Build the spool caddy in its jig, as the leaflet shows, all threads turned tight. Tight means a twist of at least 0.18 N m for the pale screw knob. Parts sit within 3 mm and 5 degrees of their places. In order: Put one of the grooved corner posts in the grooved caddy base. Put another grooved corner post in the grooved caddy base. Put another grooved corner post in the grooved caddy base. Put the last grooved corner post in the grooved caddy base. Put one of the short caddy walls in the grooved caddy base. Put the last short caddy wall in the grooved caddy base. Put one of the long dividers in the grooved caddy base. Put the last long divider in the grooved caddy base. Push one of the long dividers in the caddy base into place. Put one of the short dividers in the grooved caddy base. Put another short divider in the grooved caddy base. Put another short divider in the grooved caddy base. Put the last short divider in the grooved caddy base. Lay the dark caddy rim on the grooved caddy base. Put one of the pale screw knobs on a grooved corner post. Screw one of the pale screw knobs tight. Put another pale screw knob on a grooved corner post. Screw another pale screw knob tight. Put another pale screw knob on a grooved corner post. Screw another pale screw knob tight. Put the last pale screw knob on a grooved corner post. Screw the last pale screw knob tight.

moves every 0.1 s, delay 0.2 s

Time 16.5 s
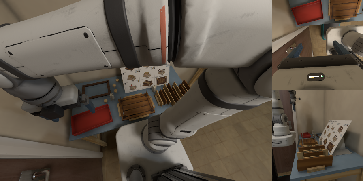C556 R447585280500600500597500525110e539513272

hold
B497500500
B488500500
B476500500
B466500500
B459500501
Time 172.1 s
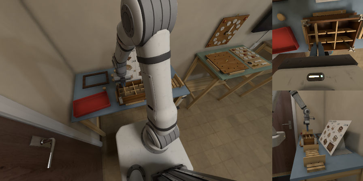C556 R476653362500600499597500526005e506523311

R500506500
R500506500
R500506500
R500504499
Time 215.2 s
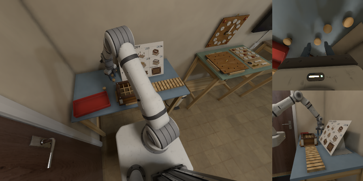C556 R447674401501600500551500586047e484554342

R500505500
R500510500
R500516500
R500517500
R500516499500500501500
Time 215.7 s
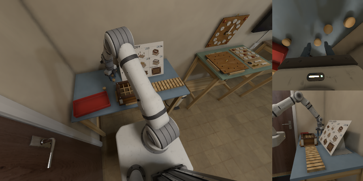C556 R447679401501600500551500586047e484556343

R500512500
R501507500
R500503500
hold
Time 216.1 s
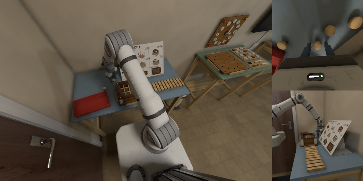C556 R447683401500600500551500586047e483559345

R500499499500500500460
R500499500500500500460
R500499500500500500460
hold
R500500500500500500463
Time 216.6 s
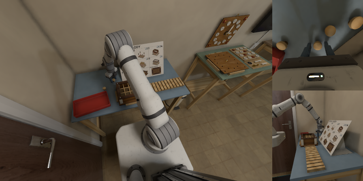C556 R447683401500600500551500586033e483559345

hold
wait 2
R500491500
R500481500
R501468499
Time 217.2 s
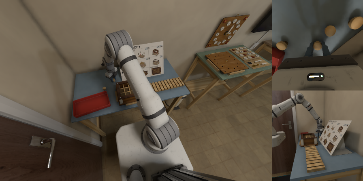C556 R447683401500600500551500586029e483558345

R503462498
R509461495
R516466490
R526475485
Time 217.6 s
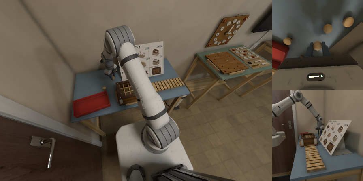C556 R448670400500600500551500586029e487550340

R534482480
R541486476
R545486474
R547486472
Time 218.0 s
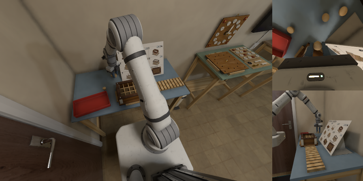C556 R461660392500600500551500586029e495539332

R547487472499499499500
R547487472
R547486472
R547486472500500500500
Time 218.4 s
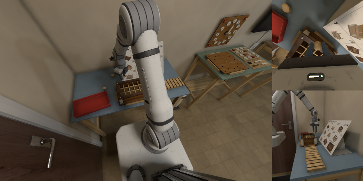C556 R478655383500600500550500587029e506528323

R547486472
R547486473
R547486473500499499500
R546487473
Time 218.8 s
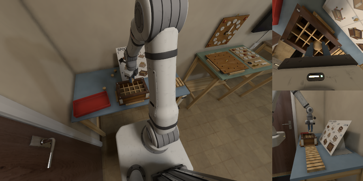C556 R499649370499600500550500587029e517521311

R543488474
R537491478
R529496483
R520508489
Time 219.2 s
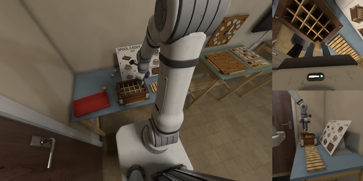C556 R514645361500600500549500587029e524516298

R512519494
R505524498
R501522500
R500515500
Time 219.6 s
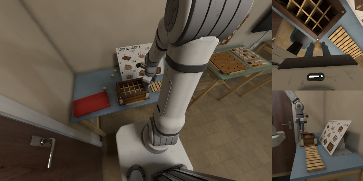C556 R522650356500600500549500587029e526517301

R500509500
hold
hold
hold
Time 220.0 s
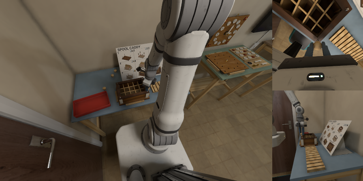C556 R522654356500600500549500587029e525518306

R500501499
R500503499
R500505500
R500506500
R500506500
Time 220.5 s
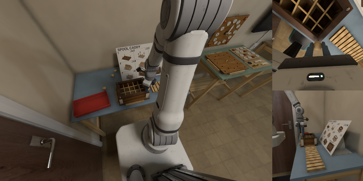C556 R522656356500600500549500587029e525518307

R500506500
R500506500
R500506500
R500506500
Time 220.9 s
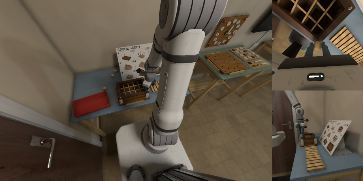C556 R522658356500600500549500587029e525519309

R500505500
R500500500
hold
hold
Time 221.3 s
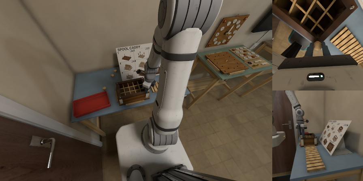C556 R522659356500600500549500587029e525520311

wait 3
R500500500500501500500
R500500500500508500500
R500500500500517500500
R500500500500532500500
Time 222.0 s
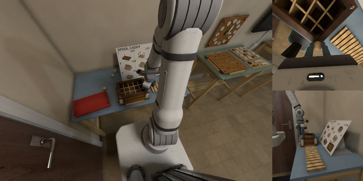C556 R522659356500600500550500586029e525520310

R500500500500545500500
R500500500500552500500
R500500500500553501500
R500500500500553500500
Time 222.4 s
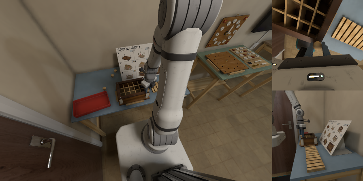C556 R522659356500600500589500545029e525520310

R500500500500554500500
R500500500500554500500
R500500500500554500500
R500500500501554500500
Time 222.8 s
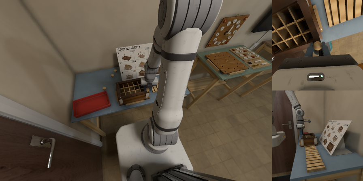C556 R522659356500600500598500481029e525520311

R500500500501554500500
R500500500500553500500
R500500500500553501500
R500499500500554500500
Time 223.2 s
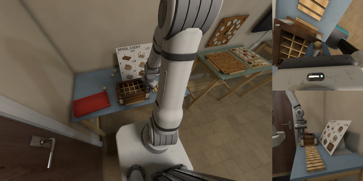C556 R522659356500600500559500419029e525520310

R500499500500554500500
R500499500500554500500
R500499500501554500500
R500499500501554500500
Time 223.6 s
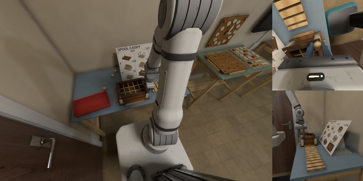C556 R522659356500600500488500401029e525520310

R500499500500553500500
R500499500500553500500
R500499500500550500500
R500499500500533500500
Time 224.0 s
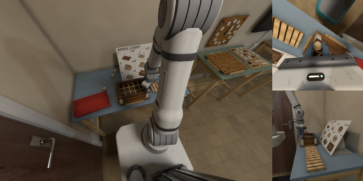C556 R522659356500600500424500435029e525520310

R500499500500514500500
hold
hold
R500499500500499500510
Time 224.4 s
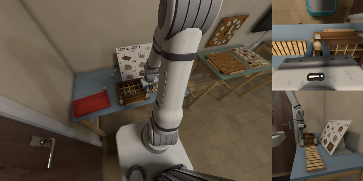C556 R522659356500600500405500469029e525520311

R500499500500494500508
R500499500500475500500
R500500500500455500500
R500500500500443500500
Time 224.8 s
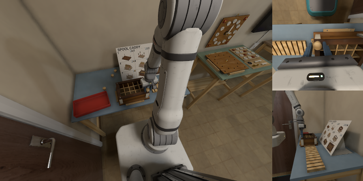C556 R522659356500600500410500456037e525520310

R500500499500441500500
R500500499500441500500
R500500500500441500500
R500500500500441500500
